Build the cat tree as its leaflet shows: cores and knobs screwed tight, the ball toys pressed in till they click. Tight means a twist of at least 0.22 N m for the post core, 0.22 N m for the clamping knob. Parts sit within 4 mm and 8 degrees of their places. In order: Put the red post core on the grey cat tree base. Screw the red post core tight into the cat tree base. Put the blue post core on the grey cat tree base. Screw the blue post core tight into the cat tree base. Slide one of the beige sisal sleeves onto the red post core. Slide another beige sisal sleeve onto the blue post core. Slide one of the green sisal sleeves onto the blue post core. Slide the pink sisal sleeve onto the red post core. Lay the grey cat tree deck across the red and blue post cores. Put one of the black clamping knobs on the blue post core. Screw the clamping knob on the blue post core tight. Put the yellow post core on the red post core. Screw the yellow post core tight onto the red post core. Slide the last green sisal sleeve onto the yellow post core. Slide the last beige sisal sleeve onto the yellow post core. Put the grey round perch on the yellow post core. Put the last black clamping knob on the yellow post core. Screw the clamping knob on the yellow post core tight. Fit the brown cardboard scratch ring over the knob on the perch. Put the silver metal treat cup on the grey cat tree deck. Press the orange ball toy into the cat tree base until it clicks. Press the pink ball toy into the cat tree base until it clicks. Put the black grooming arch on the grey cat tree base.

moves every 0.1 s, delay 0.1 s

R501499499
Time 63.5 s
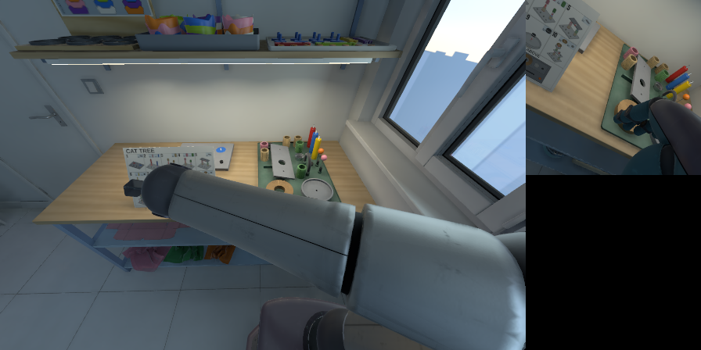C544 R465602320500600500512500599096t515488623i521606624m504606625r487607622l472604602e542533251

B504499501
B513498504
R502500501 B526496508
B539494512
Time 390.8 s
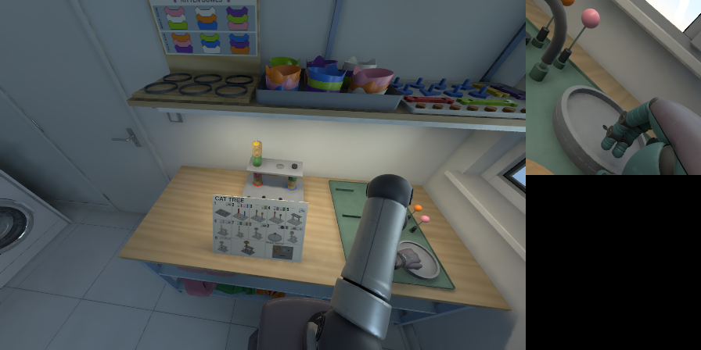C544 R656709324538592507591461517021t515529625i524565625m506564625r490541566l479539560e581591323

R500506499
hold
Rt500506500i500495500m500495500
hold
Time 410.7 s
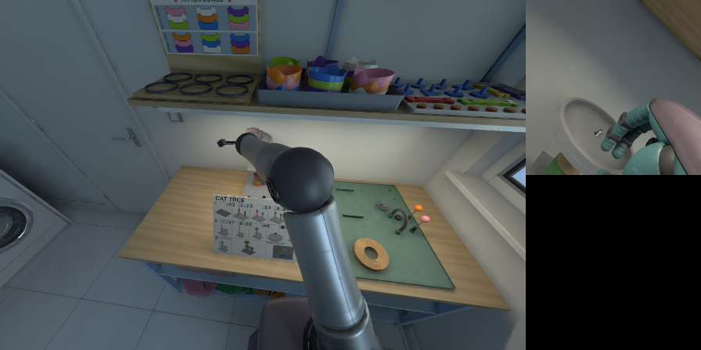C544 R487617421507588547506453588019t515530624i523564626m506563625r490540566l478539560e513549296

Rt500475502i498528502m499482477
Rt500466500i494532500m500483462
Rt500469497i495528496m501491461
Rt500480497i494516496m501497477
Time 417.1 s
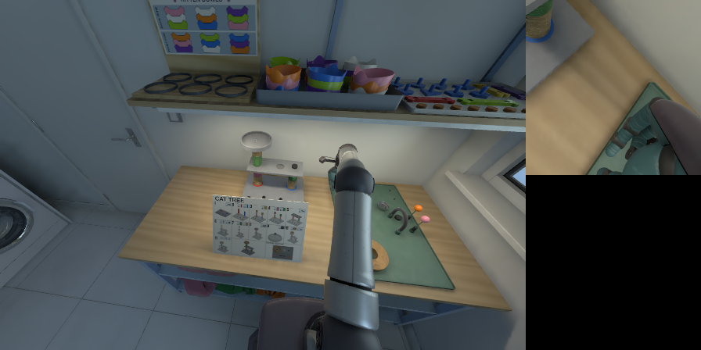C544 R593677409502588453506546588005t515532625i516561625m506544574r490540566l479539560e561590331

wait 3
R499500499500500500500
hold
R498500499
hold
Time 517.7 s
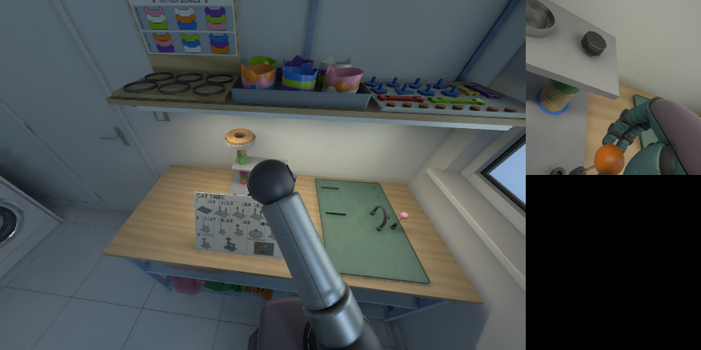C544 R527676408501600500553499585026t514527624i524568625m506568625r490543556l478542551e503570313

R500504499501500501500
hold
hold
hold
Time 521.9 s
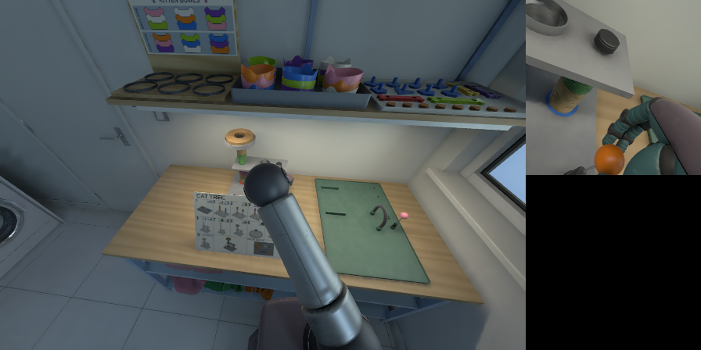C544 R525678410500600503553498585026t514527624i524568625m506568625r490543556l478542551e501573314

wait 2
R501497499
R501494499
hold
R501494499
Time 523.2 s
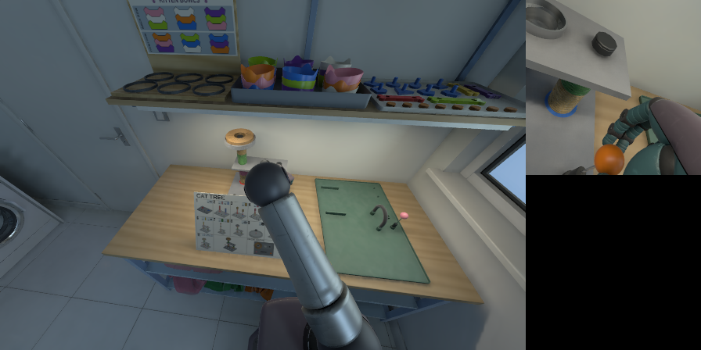C544 R525677409500600502553498585026t514527624i524568625m506568625r490543556l478542551e502572314

R502501499499500500500t503529489i498483494
hold
hold
R501502499
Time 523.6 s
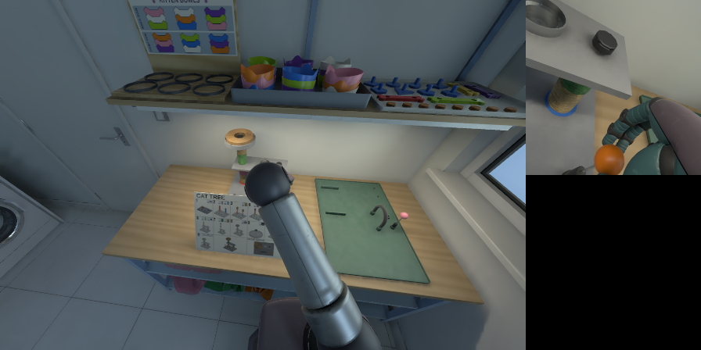C544 R525677409500600502553499585026t514527624i524568625m506568625r490543556l478542551e502572314

R501505499
hold
R501503499
hold
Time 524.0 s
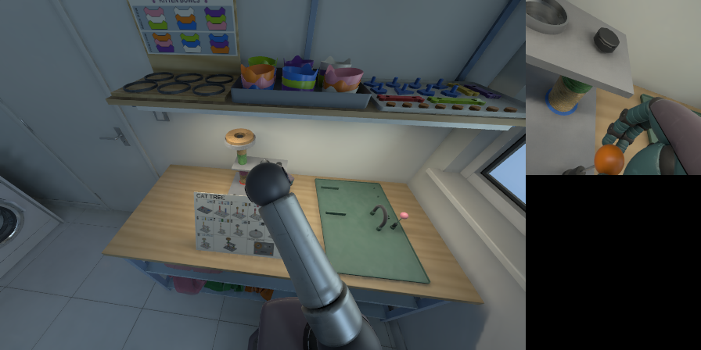C544 R525679409500600501553499585026t514527624i524568625m506568625r490543556l478542551e502573315

hold
hold
R501501499
R501503499
R501505499
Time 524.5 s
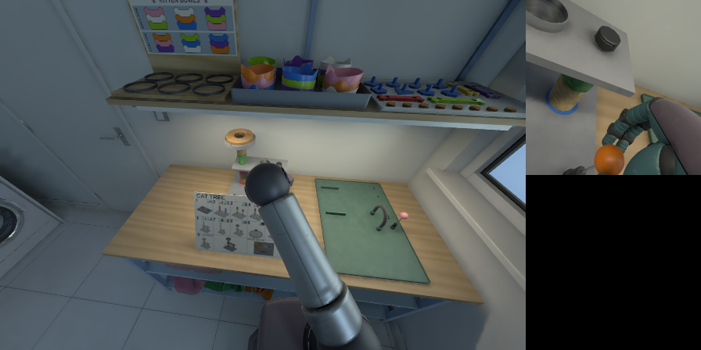C544 R525679409500600501553499585026t514527624i524568625m506568625r490543556l478542551e502573315

R501506499
R501506499
R500506499
hold
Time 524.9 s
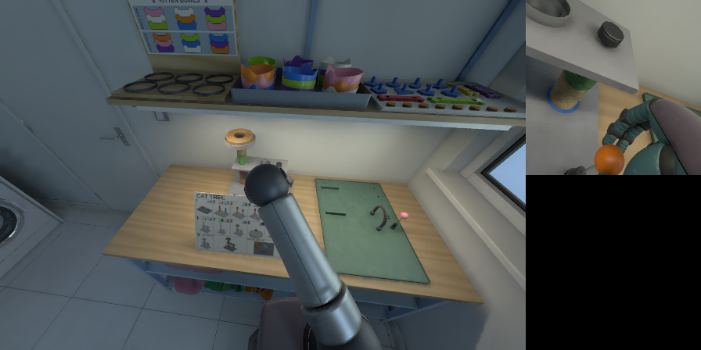C544 R525681410500600502553499585026t514527624i524568625m506568625r490543556l478542551e501574316

hold
hold
R501504498
R501505498
R501507498
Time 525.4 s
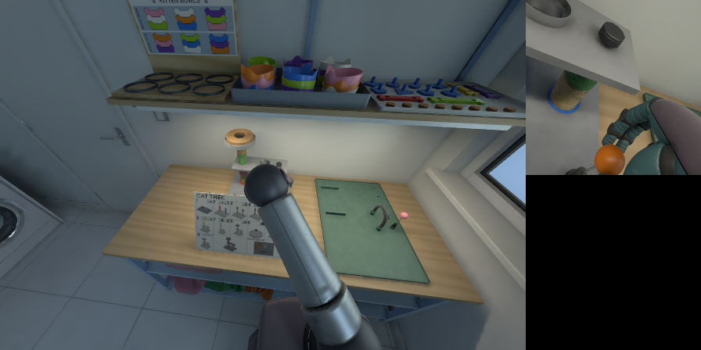C544 R525681410500600502553499585026t514527624i524567625m506568625r490543556l478542551e501575316

R501508498
R501508498
R501509498
hold
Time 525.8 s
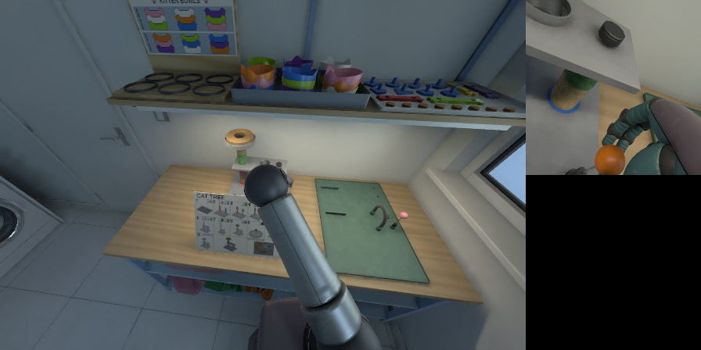C544 R525682410500600502553498585026t514527624i524567624m506567624r490543556l478542551e501575317

Rt505531489i497484495
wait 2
R501502499500500500500
R501504498
R501503498
R500502498
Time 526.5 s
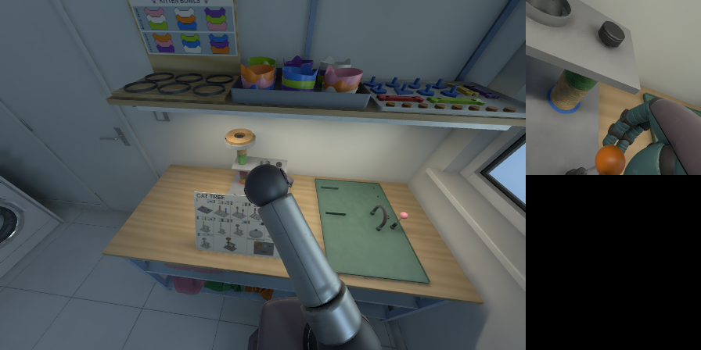C544 R525681410500600502553498585026t514526624i523567624m506567624r490543556l478542551e501575316

R500500498
R501499498
R501498498
hold
hold
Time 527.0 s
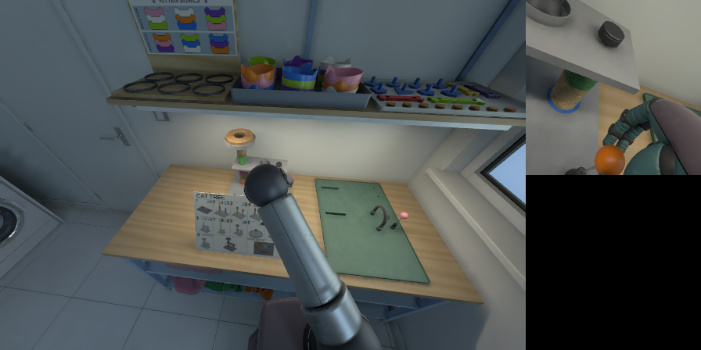C544 R525681410500600502553499585026t514527624i523567625m506568624r490543556l478542551e501574316

R500499499
hold
hold
R501498499
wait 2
Rt504523493i499487497m500488496
Rt501508498i500496499m500496499
Rt500499500i500501500m500501500
R500499499t500497500i499503500m500503500
Rt500496500i499505500m500505500
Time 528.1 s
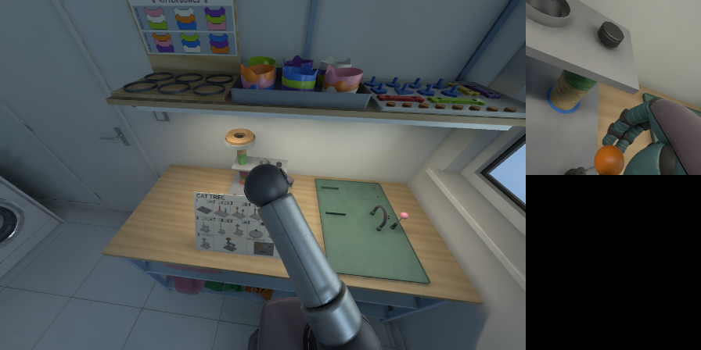C544 R525681410500600502553499585030t514525624i524569625m506569625r490543556l478542551e501574315

Rt501491500i500509500m500508500r500498504l500500503
Rt501493500i501506500m500506500l500499503
Rt501496500i501502500m500503500r500498507l501498506
Rr500499504l500499503
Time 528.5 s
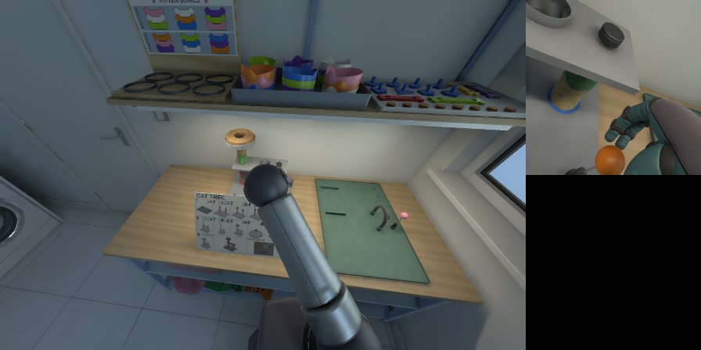C544 R525681410500600502553498585045t515517624i524577625m506577625r490541559l478541554e501574315

Rr500500504l500500503
Rr500500502l500500502
Rr500500502
R501498499r500500502
Rl501500501
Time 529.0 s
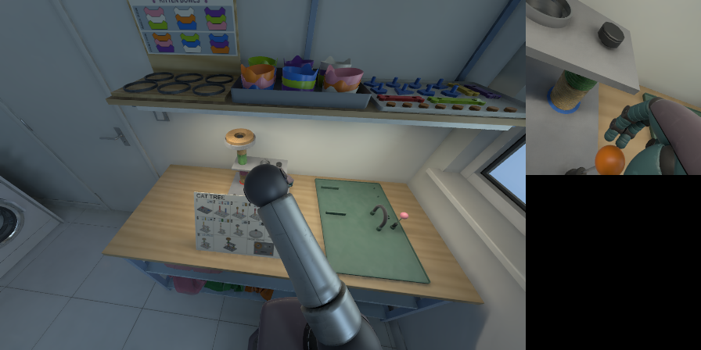C544 R525681410500600502553498585045t515517624i524576625m506577625r490541565l478540558e501574315

Rr500499501
Rl500499501
Rl500499501
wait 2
R501489499
R501476498
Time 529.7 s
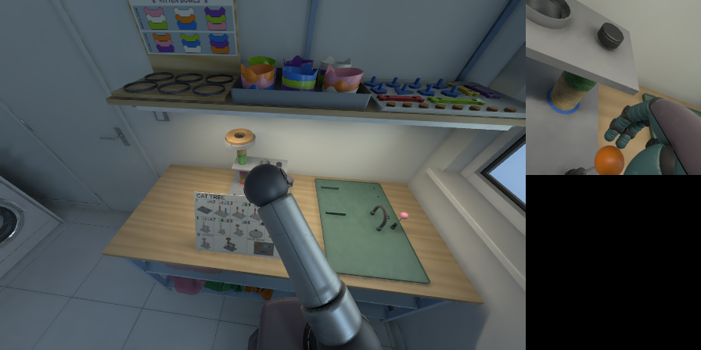C544 R525680410500600502553499585045t515517624i524576625m506577625r490540566l479539560e501574315

R505456498
R511443496t500498500i500503500m500502500
R529442492500501499500
R548450487
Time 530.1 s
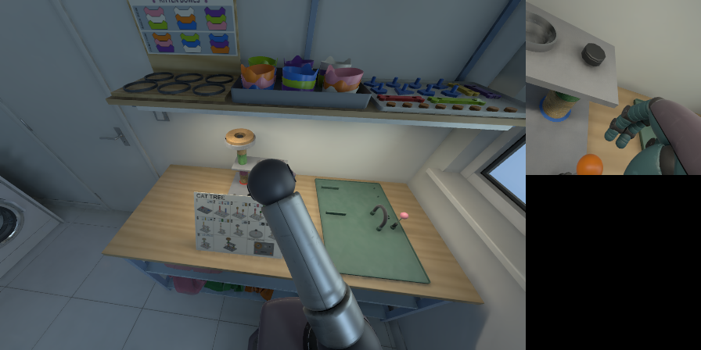C544 R528666409500600502553498585048t515516624i524578625m506578625r490540566l479539560e506565310

R565468482499502500500
R575483479
R580495478499502500500
R582500477500502500500
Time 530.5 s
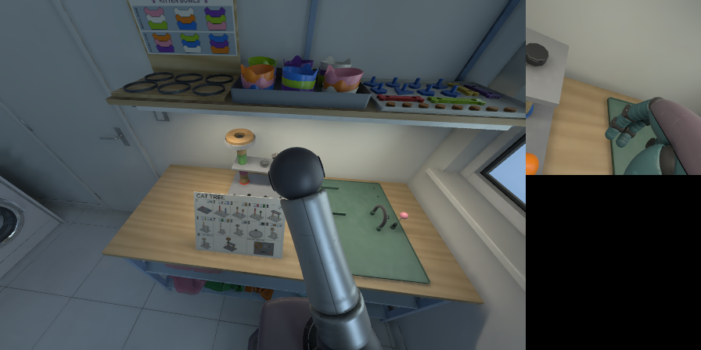C544 R549658404500600501555499584049t515515624i524579625m506579625r490540566l479539560e518556307

R583502477500502500500
R583503477500502500500
R584503477500502500500
R583503477500502500500
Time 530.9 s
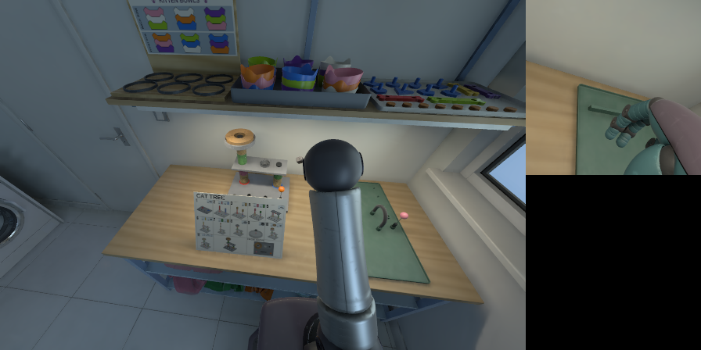C544 R574659397500600501557499583049t515515624i524579625m506579625r490540566l479539560e534553307

R583503477500502500500
R583503478500502500500
R583503477500502500500
R583502478500502500500
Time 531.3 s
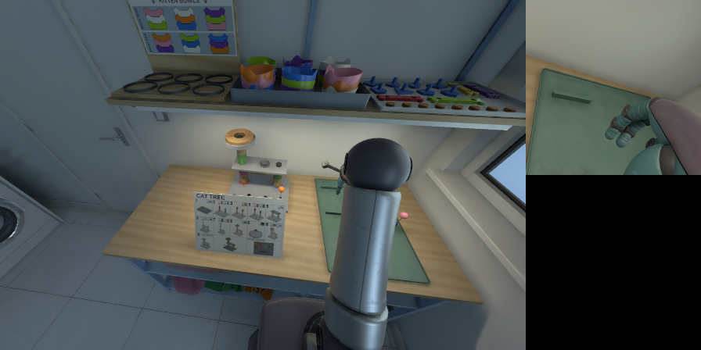C544 R599660390500600501558500581049t515515624i524579625m506579625r490540566l479539560e553552306

R583502477500502500500
R583502477500502500500
R583503477500502500500
R583503477500502500500
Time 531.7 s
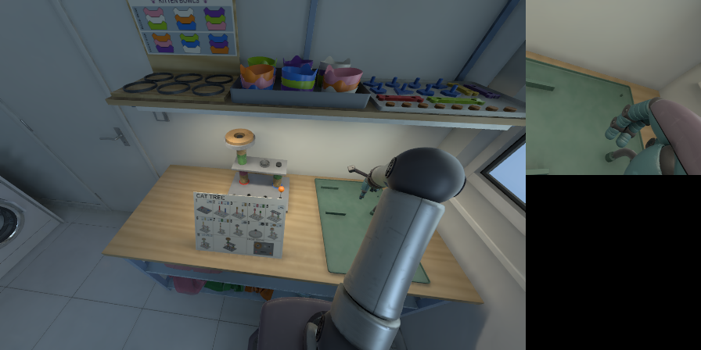C544 R625662383500600500560500580049t515515624i524579625m506579625r490540566l479539560e572556301

R583503477500502499500
R583503477500503499500
R583503477
R581505477500502500500
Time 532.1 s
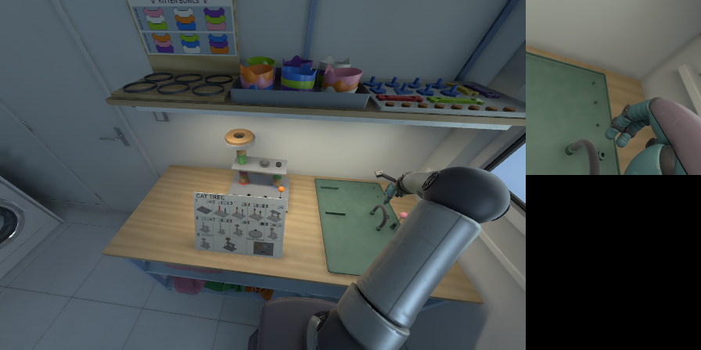C544 R651663377500600500562500579049t515515624i524579625m506579625r490540566l479539560e589563296

R573512479500502500500
R561521482
R541527487
R523528492
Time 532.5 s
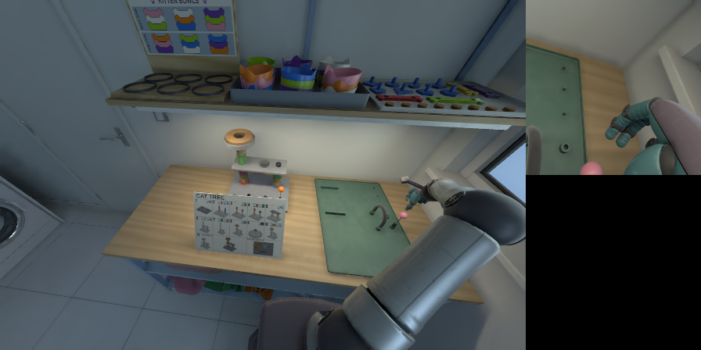C544 R671668371500600499563501578049t515515624i524579625m506579625r490540566l479539560e602574293

R509520496
R502511498
hold
hold
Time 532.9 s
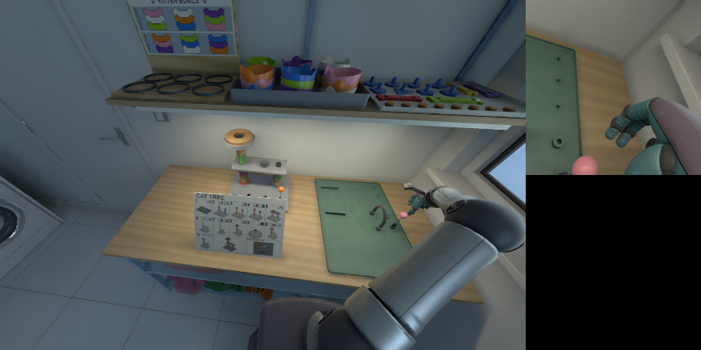C544 R674673370500600500563500578049t515515624i524579625m506579625r490540566l479539560e604578293

R499500499
hold
hold
hold
R498498499
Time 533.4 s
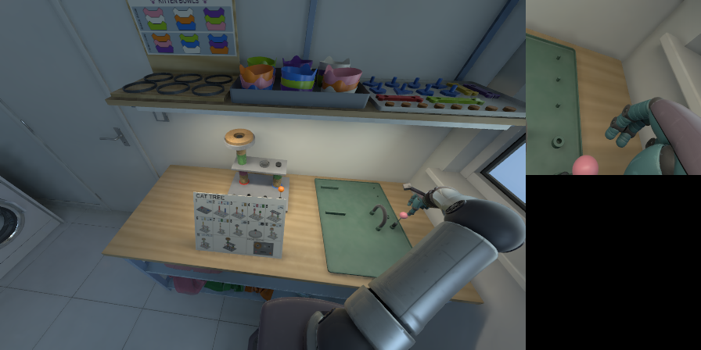C544 R674674370500600500563500578049t515515624i524579625m506579625r490540566l479539560e604578293

R497498499
hold
hold
hold
hold
